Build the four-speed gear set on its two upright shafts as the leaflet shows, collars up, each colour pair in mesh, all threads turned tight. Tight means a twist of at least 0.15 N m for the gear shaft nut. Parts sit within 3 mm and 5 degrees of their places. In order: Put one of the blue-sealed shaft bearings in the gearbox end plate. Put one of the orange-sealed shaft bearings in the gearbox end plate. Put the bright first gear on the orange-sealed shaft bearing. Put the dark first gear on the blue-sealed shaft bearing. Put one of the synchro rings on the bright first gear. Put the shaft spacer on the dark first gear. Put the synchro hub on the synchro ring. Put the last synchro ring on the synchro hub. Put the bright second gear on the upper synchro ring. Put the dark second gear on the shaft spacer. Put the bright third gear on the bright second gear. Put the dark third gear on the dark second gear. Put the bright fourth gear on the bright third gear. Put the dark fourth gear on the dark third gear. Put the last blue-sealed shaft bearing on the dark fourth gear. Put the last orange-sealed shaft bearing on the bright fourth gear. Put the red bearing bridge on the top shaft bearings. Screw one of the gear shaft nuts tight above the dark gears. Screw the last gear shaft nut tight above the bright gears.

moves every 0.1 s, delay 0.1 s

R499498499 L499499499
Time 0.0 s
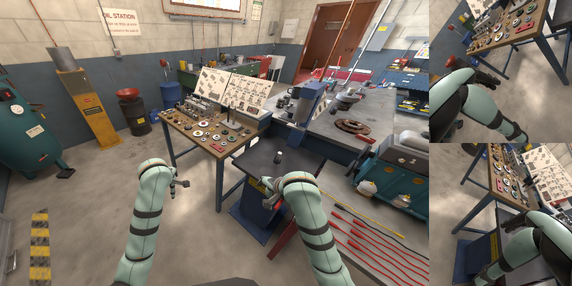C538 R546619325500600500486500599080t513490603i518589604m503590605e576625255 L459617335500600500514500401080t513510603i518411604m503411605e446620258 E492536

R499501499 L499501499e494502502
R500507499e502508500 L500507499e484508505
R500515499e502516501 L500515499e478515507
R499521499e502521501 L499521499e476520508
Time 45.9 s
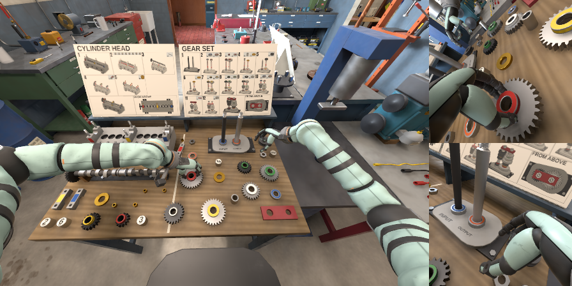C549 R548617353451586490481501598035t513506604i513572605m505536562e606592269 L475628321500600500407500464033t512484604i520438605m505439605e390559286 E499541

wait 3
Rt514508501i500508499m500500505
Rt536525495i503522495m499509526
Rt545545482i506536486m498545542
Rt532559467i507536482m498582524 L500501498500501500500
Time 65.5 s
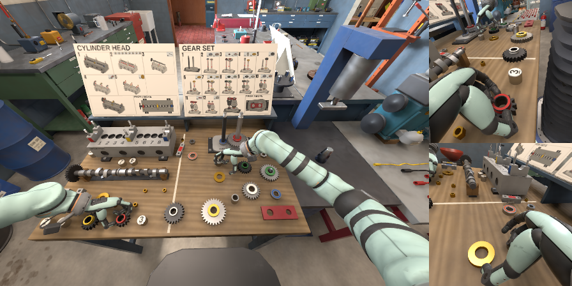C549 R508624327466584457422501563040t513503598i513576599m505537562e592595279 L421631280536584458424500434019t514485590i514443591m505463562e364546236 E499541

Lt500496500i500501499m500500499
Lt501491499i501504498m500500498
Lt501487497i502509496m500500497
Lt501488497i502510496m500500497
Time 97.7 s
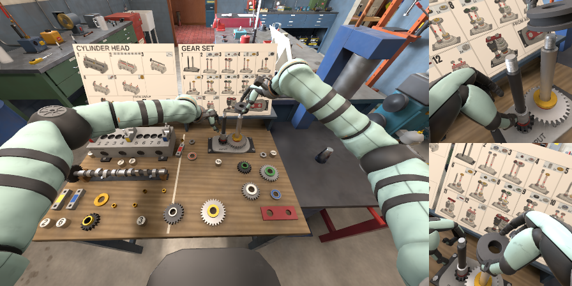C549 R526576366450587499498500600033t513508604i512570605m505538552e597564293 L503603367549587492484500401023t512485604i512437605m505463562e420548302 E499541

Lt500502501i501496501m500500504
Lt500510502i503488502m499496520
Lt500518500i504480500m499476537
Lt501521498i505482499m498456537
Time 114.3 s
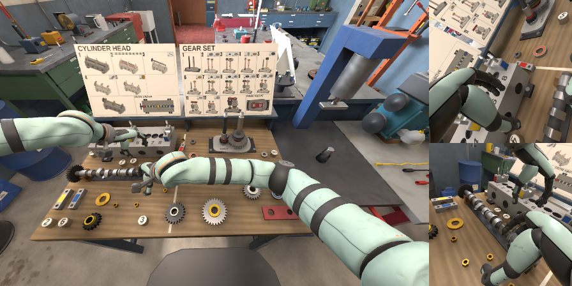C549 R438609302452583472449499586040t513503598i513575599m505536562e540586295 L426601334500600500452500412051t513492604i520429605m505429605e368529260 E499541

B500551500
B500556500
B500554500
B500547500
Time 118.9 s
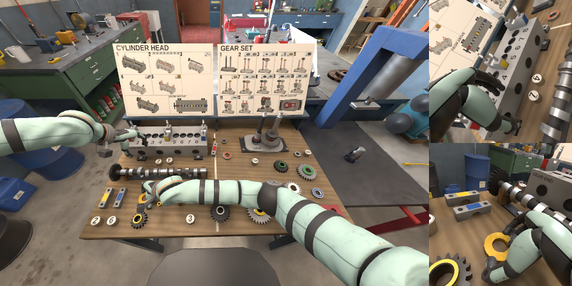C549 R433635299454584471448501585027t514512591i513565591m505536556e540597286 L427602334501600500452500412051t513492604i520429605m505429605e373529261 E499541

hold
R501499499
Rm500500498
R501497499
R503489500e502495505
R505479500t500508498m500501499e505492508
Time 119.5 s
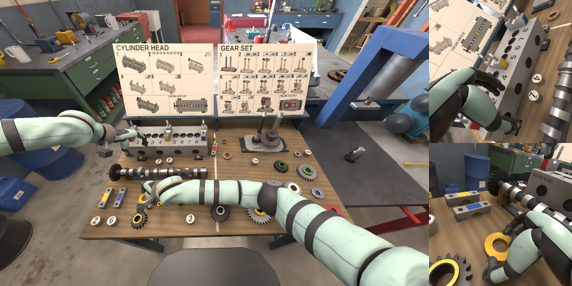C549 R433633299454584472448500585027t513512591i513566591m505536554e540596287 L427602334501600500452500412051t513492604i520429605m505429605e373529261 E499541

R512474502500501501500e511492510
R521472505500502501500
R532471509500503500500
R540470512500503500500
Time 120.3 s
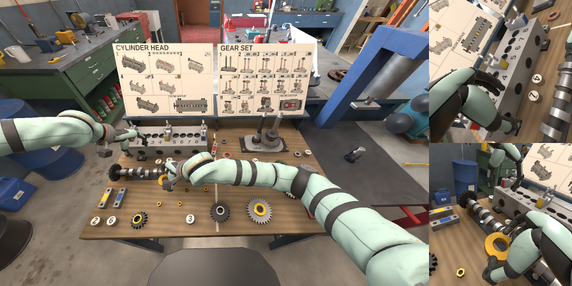C549 R461609308451584476455499589026t513513591i513566592m505537553e566588295 L427602334501600500452500412051t513492604i520429605m505429605e373529260 E499541

R544468513500503499500
R544469513499503499500
R543469513499503500500
R544469513500503500500
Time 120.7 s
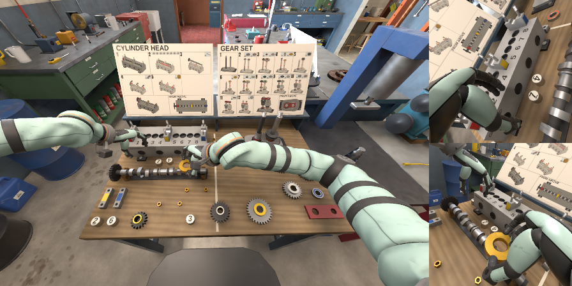C549 R479596314450584478460500591026t513513591i513566592m505537553e583578296 L426602334501600500452500412051t513492604i520429605m505429605e373529260 E499541

R545470514500503500500
R545473516500503500500
R546477520500503500500
R547482523500504500500
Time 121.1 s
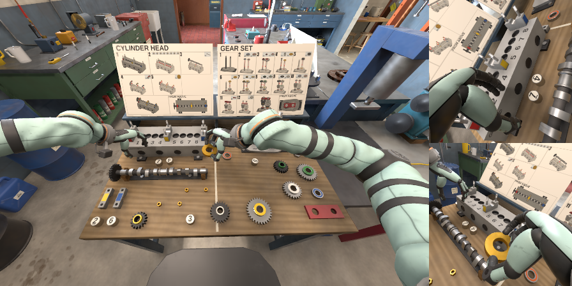C549 R499584322449584481464499593026t513513591i513566592m505537553e600567291 L426602334501600500452500412051t513492604i520429605m505429605e372529260 E499541

R547488526500504500500
R546493528500503500500
R545496530500503500500
R544498530500504500500
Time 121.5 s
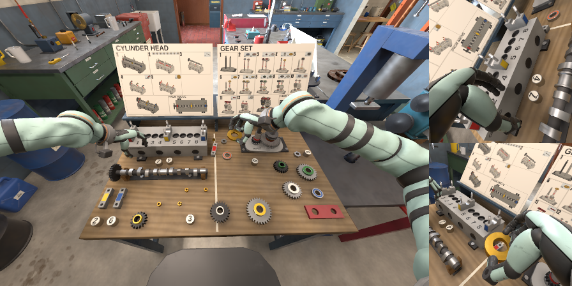C549 R519581334448584483469499595026t513513591i513566592m505537553e612562282 L426602334501600500452500412051t513492604i520429605m505429605e372529260 E499541

R544499530500504500500e511499488
R545499530500503499500e508501491
R545499529500503499500
R544498529500504500500
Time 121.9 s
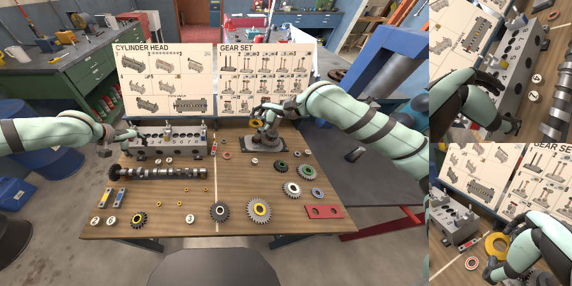C549 R539581348447584486474500596026t513513591i513566592m505537553e616561277 L426602334501600500452500412051t513492604i520429605m505429605e372529260 E499541

R544499530500504500500
R543499529501504500500
R538498526501503499500
R533498522501503499500
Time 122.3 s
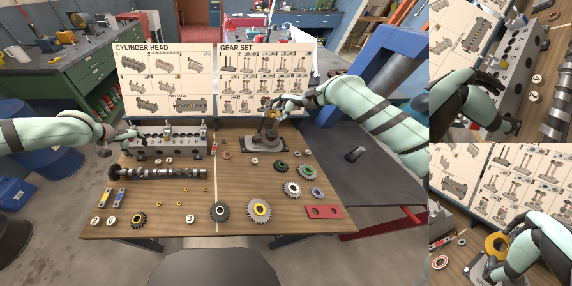C549 R558581361446583488478500598026t513513591i513566592m505537553e616560277 L426602334501600500452500412051t513492604i520429605m505429605e372529260 E499541

R524499516
R516499511500502500500
R508498505
hold
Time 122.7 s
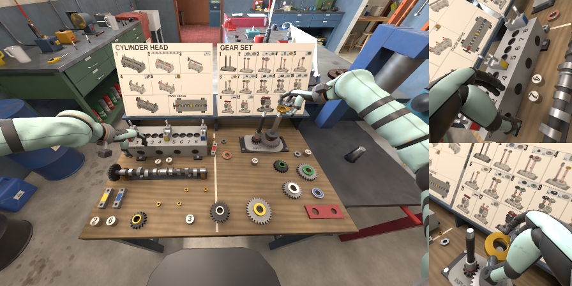C549 R566581367446583489481500598026t513513591i513566592m505537553e614561279 L426602333501600500452500412051t513492604i520429605m505429605e372529260 E499541

R500498499
hold
R499499499 L502499498
R498503500 L512500494
R497508501 L525502489
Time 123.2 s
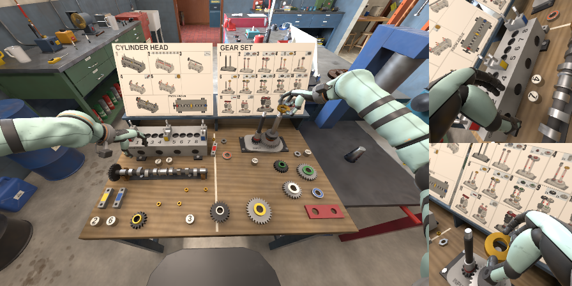C549 R565582367446583490481500598026t513513591i513566592m505537553e614561279 L429602333501600500452500412051t513492604i520429605m505429605e373529261 E499541

R498510500t501507499 L536503484
R500509499 L543504481
R501509499 L546504480
R501509499 L547505480
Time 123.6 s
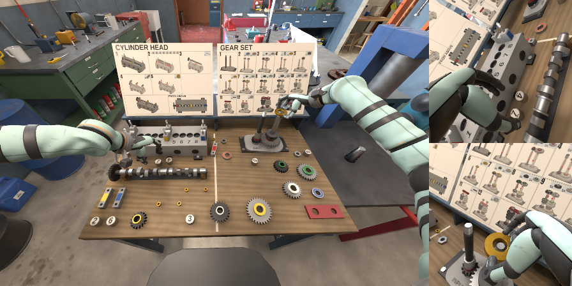C549 R565587367446583490481500598027t514512591i513566592m505537553e614564279 L446604325500600500452500412051t513492604i520429605m505429605e376532269 E499541

R500509499 L547505480
R499509499 L547504480e526511534
R499512498 L547504480e530510535
R499516499 L546504480
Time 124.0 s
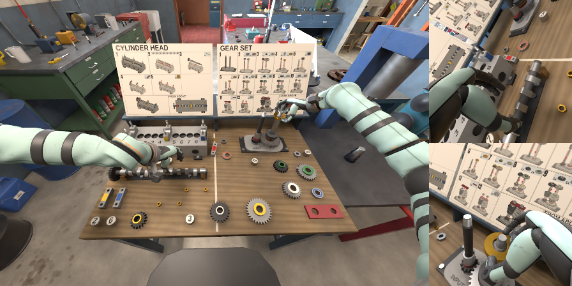C549 R565593368446583490481500598027t514512591i513566591m505537553e613566279 L467607317500600500452500412051t513492604i520429605m505429605e387538284 E499541

R500522500 L546504480
R500528499 L546504480
R499531499 L546504480
R499530499 L546504480
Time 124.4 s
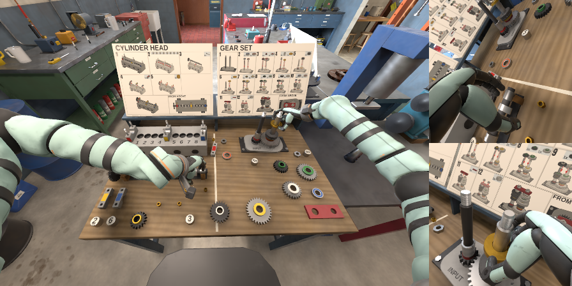C549 R565605367446583490481500598027t514512591i513565591m505537553e611573278 L488609309500600500452500412051t513492604i520429605m505429605e405544297 E499541

R500525499 L546504480e554508521
R499519499 L546504480
R499509499 L546505480
L545505480
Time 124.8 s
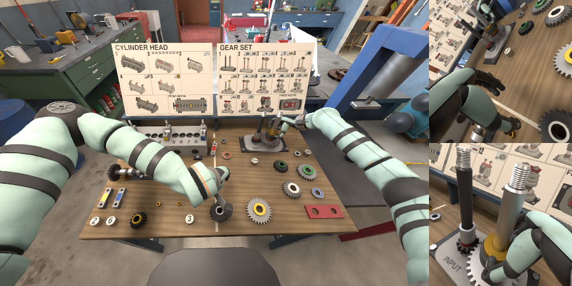C549 R565614367446583490481500598027t514512591i513565591m505537553e609577277 L509612300500600500452500412051t513492604i520429605m505429605e430547305 E499541

L545505480
L545505480
L541505482
L535505484
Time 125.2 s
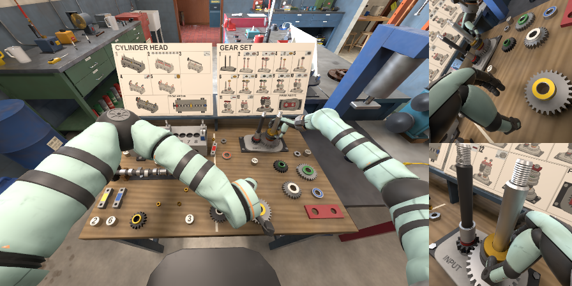C549 R565614367446583490481500598027t514512591i513565591m505537553e609577277 L528615292500600500452500412051t513492604i520429605m505429605e453551304 E499541

L527503488
L519501492
L509500495
hold
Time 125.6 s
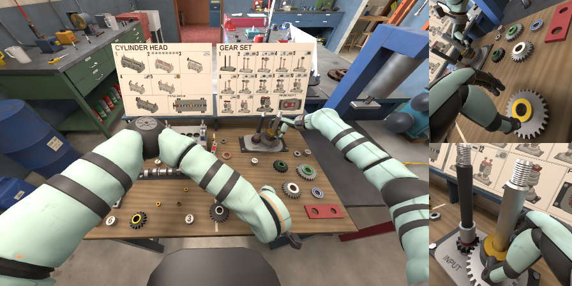C549 R564614367446583490481500598027t514512591i513565591m505537553e609577278 L538616288500600500452500412051t513492604i520429605m505429605e462553301 E499541

hold
hold
hold
L498499499
hold
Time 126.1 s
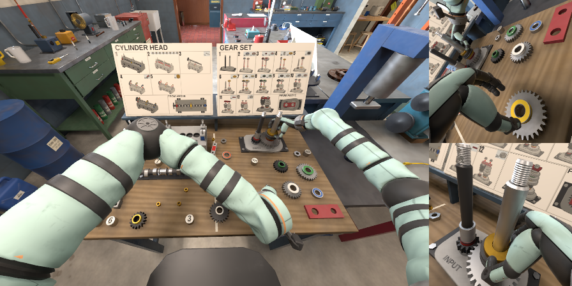C549 R565614367446583490481500598027t514512591i513565591m505537553e609577277 L538617288500600500452500412051t513492604i520429605m505429605e462554301 E499541

hold
hold
R500498499t500504500i501496499 L498506500500500501500
R500497499t499500500i500499500 L498513500
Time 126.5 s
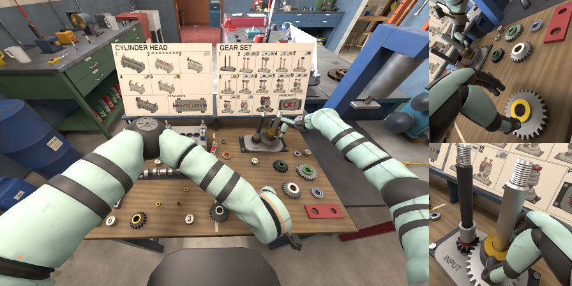C549 R565614367446583490481500598027t514511591i513566591m505537553e609577277 L537618288500600500452500412051t513492604i520429605m505429605e462554301 E499541

R501496499t499499500i500501500 L499514500
R501496499t499498500i500502500 L499513500
R501496499t499498500i500502500 L499511499
R501494499t500497501i499503500 L499509498
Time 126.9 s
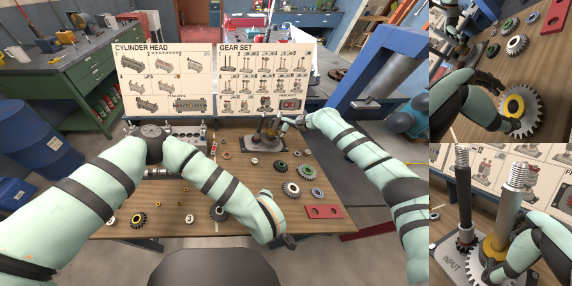C549 R565613367446583490481500598031t513509592i513568592m505537553e609577277 L537624289499600500452500412051t513492604i520429605m505429605e462559300 E499541

R504488500t500495504i499506505m500499503 L499508499
R509483500m500500505 L499507499
R513481499t499497503m500500505 L499503499
R516482495m500500505 L499500499
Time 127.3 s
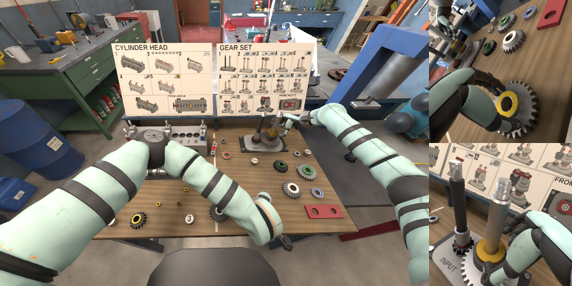C549 R569607368446583490481500598038t513504595i512574596m505537557e611574277 L537628289499600500452500412051t513492604i520429605m505429605e462561300 E499541

R518486489m500500504
R518492484m500500504 Lm500499500
R516496484m500500502
R512498488 L499499499500501500500
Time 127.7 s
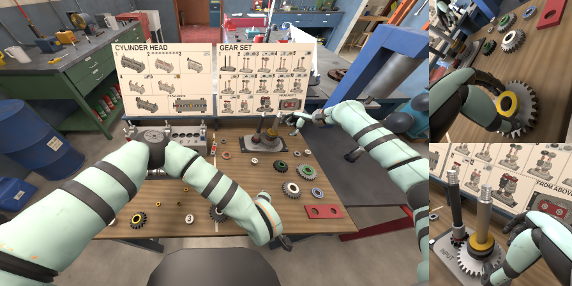C549 R577604362446583490481499598038t513504596i512574597m505537562e616571271 L537628289500600500452500412051t513492604i520429605m505429605e462561300 E499541

R505499493
hold
R499498499 Lm501499500
hold
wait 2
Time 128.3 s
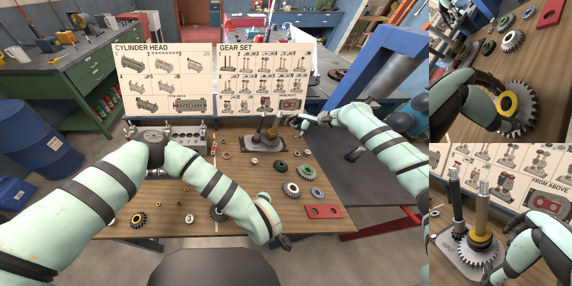C549 R579604361446583490481500598038t513504596i512574597m505537562e617571270 L537628289500600500451500413051t513492605i520429605m506428605e462561300 E499541

R498498499 Lm500500501
hold
hold
Lm499500500
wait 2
Lt500495500i500504500m500505500
L500499499
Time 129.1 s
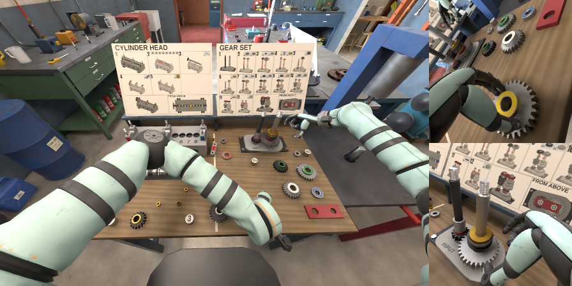C549 R579604361446583490481500598038t513504596i512574597m505537562e617571270 L537628289500600500451500413050t513492605i520429605m505429605e462561300 E499541

Li500505500m500505500
L499500499t500496500i500505500m500505500
R499498498 Lt500496500i500505500m500505500
L499501498t500501500i500505500m500505500
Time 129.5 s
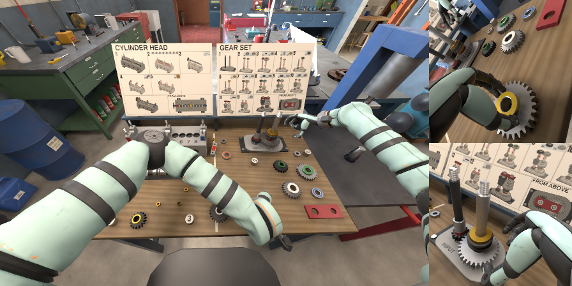C549 R579604361446583490481500598038t513504596i512574597m505537562e617571270 L537628289500600500451500413040t513488605i520435606m505435605e462561300 E499541

Li500505500m500505500
L499501499i500505500m500505500
Li500506500m501500500
Li500506500m500499500
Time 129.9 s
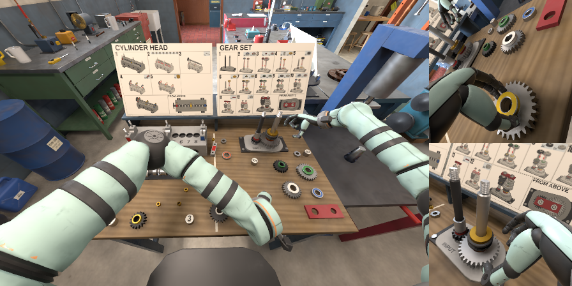C549 R579604361446583490481500598038t513504596i512574597m505537562e617571270 L537628289500600500451500413039t512489605i520437606m506438605e462561300 E499541

Li500507500
Li500507499
Lt500498500i500504499m500501500
Lt501484498i499510498m500507498
Lt502471493i498516496m500514496
Lt504463488i497521494m499517494
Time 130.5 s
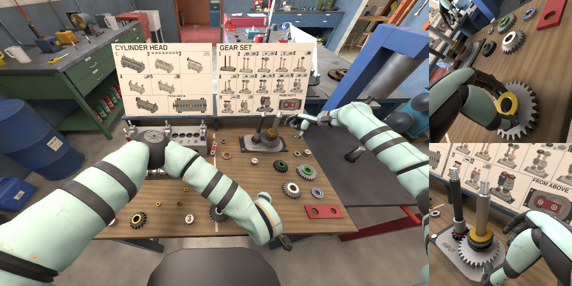C549 R579604361446583490481500598038t513504596i512574597m505537562e617571270 L537628289500600500451500413034t512486604i520439606m506439605e462561300 E499541

Lt504465488i497521493
Lt504464487i497523492m499518493
hold
Li498523493
hold
hold
R499498499
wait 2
Rt500501500i501501500
Rt512507502i501508501m500500505
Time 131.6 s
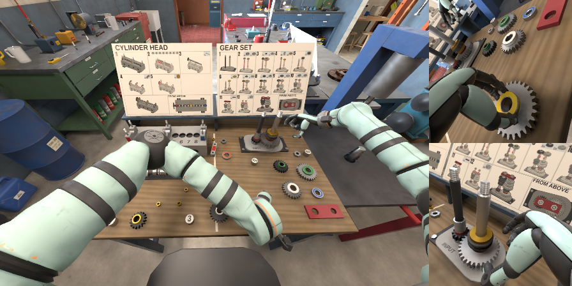C549 R579604361446583490481500598038t513504596i512574597m505537562e617571270 L537628289500600500451500413033t512486605i522440606m505440605e462561300 E499541

Rt535525500i503522500m499509527
Rt546544489i506534493m498545543
Rt535559474i507536485m498582524
Rt506561466i507523487m500582496
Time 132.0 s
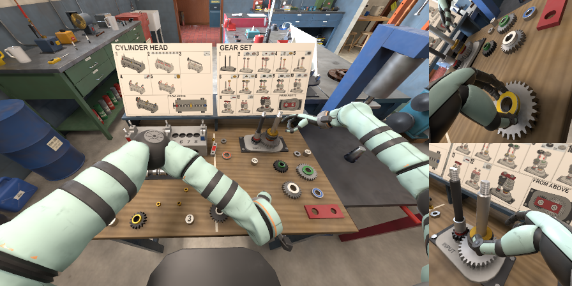C549 R579604361446583490481500598037t560543589i518608591m503577607e617571270 L537628289500600500451500413033t512486605i522440606m505440605e462561300 E499541

Rt487545472i505511491m500551480
Rt485522487i503504495
Rt490506499m500505494
R499498497500500499500t494502501 Lt505464487i495522493m500516494
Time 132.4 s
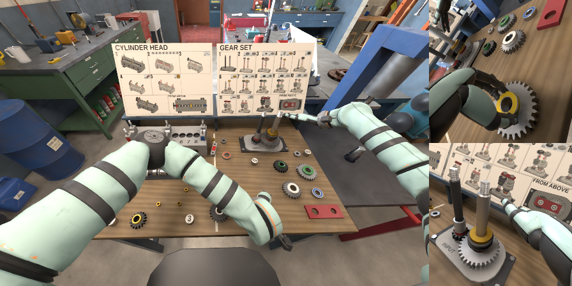C549 R579604361446583490481500598025t551585562i523620582m503628587e617571270 L537628289500600500451500413033t512486605i522440606m505440605e462561300 E499541

R498498485502498495500i500501500
R498497473503495491500 L499500498e501497500
R498497463503494488500 L499499498
R498497458504493486500t500501499 L499498498
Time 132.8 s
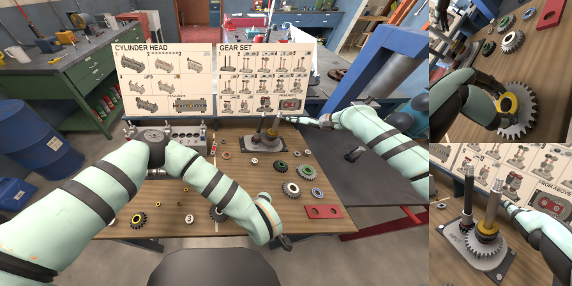C549 R579604351457590491476499597025t547587563i523621581m503628585e623567262 L537628289500600500451500413033t512486605i519440606m505440605e462560300 E499541

R497497455504492485500i500501499 L499496498
R495497455503492485500 L499493499t505467488i499521493m500515494
R490497457504492485500 L498485501t503472492i499519495m500512496
R484496461504492485500 L496478503t503468490i498520494m500514495
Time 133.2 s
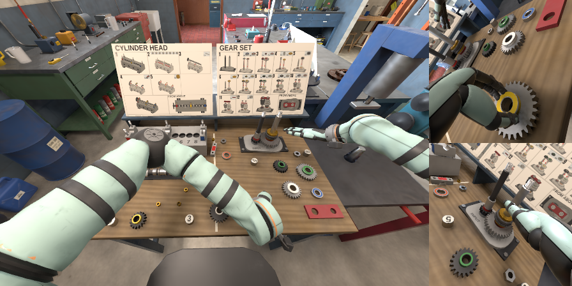C549 R577604332480598494465499594025t547587562i523622580m503628585e630556249 L537625289499600500451500413033t513486605i521440606m505440605e462559301 E499541

R480495475505492486500 L493471507t503465488i497522493m500515494
R479495492506492486500 L489469513t503463486i497523492m500516493
R480495512506493486500 L484469521
R482496526506493488500 L480469526
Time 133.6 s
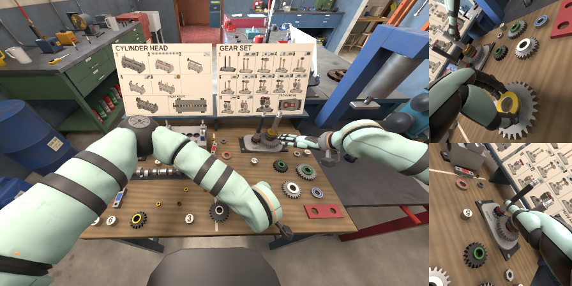C548 R570602329502600501454500589025t547587562i523622580m503628585e629556254 L533614295500600500451500413033t513486605i521440606m506440605e454551304 E499541

R485496525505494490500 L478469527m498516494
R488496518504496493500 L478468527
R493497508502498496500 L478467526
L479467526
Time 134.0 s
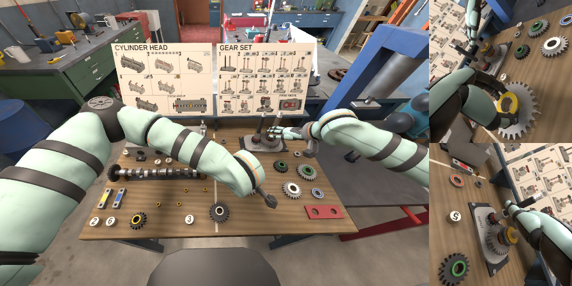C549 R565602338512599507448501586025t547587562i523622580m503628585e624561262 L523601307500600500451499413033t512486605i521440606m504440605e441542305 E499541

L479467526
L478468527
L477469529
L477470529
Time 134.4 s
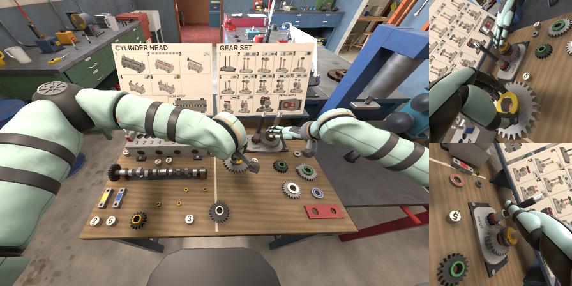C549 R565602338513599507448501586025t547587562i523622580m503628585e624561263 L514588320500600500451499413033t512486605i521440606m504440605e428535304 E499541

R499498499 L476472530
L475475532
L474479533
L473483533
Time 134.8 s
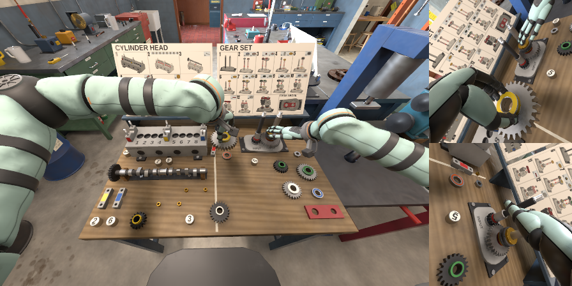C549 R566602338513599507448501586025t547587562i523622580m503628585e624561263 L503578335500600499451499413033t512486605i521440606m504440605e418532301 E499541

L472486534
L471489535
L471489535
L472489535
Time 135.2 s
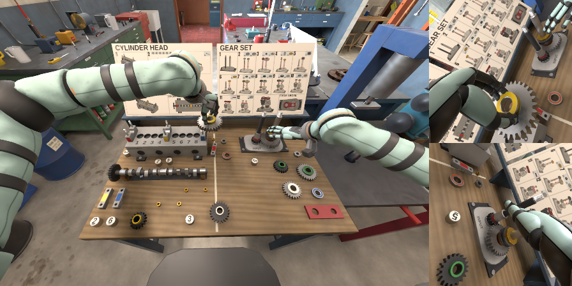C549 R566602338513599507448501586025t547587562i523622580m503628585e625561262 L491574351499600499451499413033t512486605i521440606m504440605e412534299 E499541

L473488534
L474488531
L479488525
L485488517
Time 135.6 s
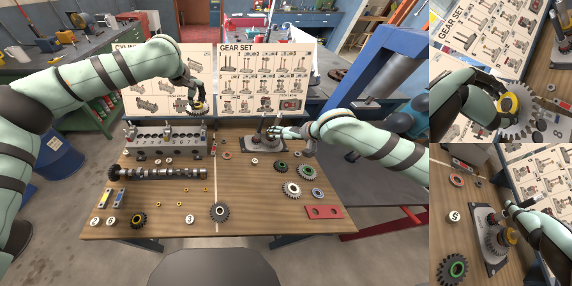C549 R566602338513599507448501586025t547587562i523622580m503628585e625561262 L481570365500600499451499413033t512486605i521440606m504440605e411535299 E499541

L492491508
hold
hold
hold
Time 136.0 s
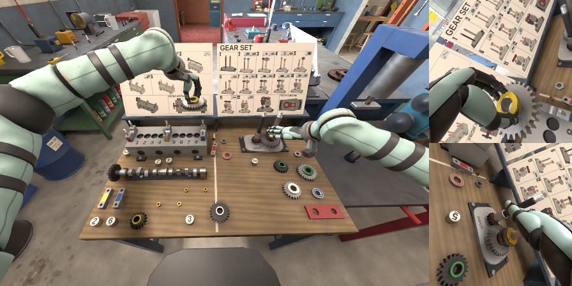C549 R566602338513599507448501586025t547587562i523622580m503628585e625561262 L479569367500600500451499413033t512486605i521440606m504440605e412535299 E499541

hold
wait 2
L500496497
hold
hold
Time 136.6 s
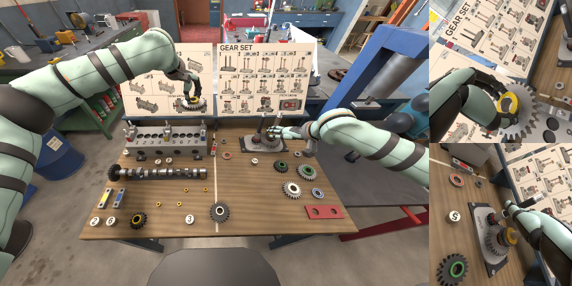C549 R566602338513599507448501586025t547587562i523622580m503628585e625561262 L479569367499600500451499413033t512486605i521440606m504440605e412535299 E499541

hold
B500498500
B500490500
B499480500
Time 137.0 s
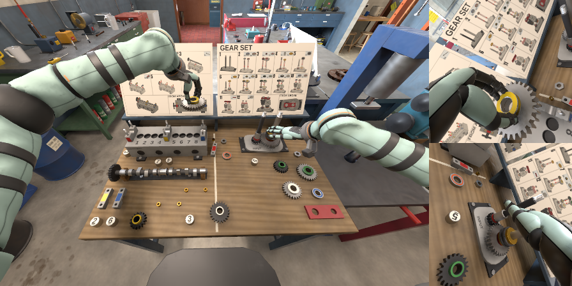C549 R566602338513599507448501586025t547587562i523622580m503628585e626561262 L479569367500600500451500413033t512486605i521440606m504440605e413535299 E499541

B499469500
B499460500
B499451500
B499444500
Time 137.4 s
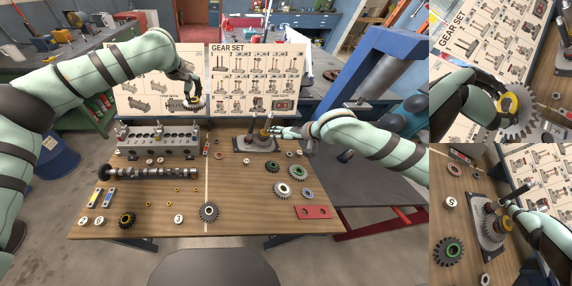C549 R566602338513599507448501586025t547587562i523622580m503628585e629561262 L480569367500600500451499413033t512486605i521440606m504440605e416535299 E499541

L500497499500499500500 B499439500
B498436500
B498435500
B499435500
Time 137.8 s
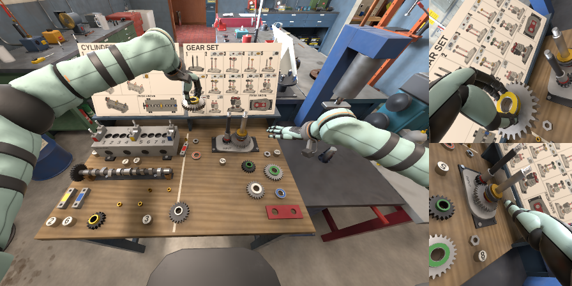C549 R566602337513599507448501586025t547587562i523622580m503628585e628561262 L479569367500600499452499412033t512486605i521440606m504440605e415535299 E499541

B499437500
B498441500
B498446500
B499453500
